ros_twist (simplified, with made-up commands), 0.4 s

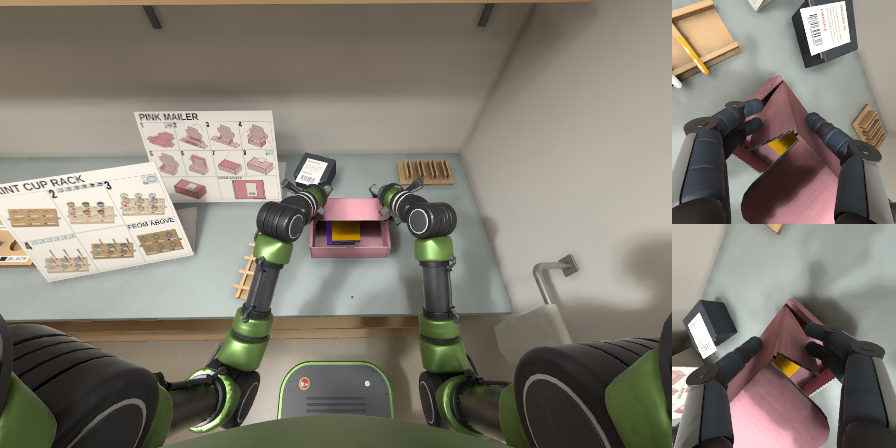R 563 -137 158, 50 4 -87, -62 -68 -39, 47, tips 0 -33 146, 12 31 146, -12 31 146. L 562 55 158, 50 -4 -86, 63 -67 40, 47, tips 0 33 146, 12 -31 147, -12 -31 146. Base. Head 0 58. Camera 102 0 800, 53 0 -85, 0 -100 0

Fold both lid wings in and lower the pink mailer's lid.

right_twist: {linear: {x: -0.023, y: -0.002, z: -0.070}, angular: {x: 0.00, y: 0.00, z: 0.00}}
right_gripper: {position: 0.045}
right_thumb: {thumb_x: 0.000, thumb_y: 0.000, thumb_z: 0.000}
right_index: {index_x: 0.000, index_y: 0.000, index_z: 0.000}
right_middle: {middle_x: 0.000, middle_y: 0.000, middle_z: 0.000}
left_twist: {linear: {x: -0.022, y: 0.003, z: -0.070}, angular: {x: 0.00, y: 0.00, z: 0.00}}
left_gripper: {position: 0.046}
left_thumb: {thumb_x: 0.000, thumb_y: 0.000, thumb_z: 0.000}
left_index: {index_x: 0.000, index_y: 0.000, index_z: 0.000}
left_middle: {middle_x: 0.000, middle_y: 0.000, middle_z: 0.000}
cmd_vel: {linear: {x: 0.000, y: 0.000}, angular: {z: 0.000}}
head: {pan: 0.00, tilt: 0.00}
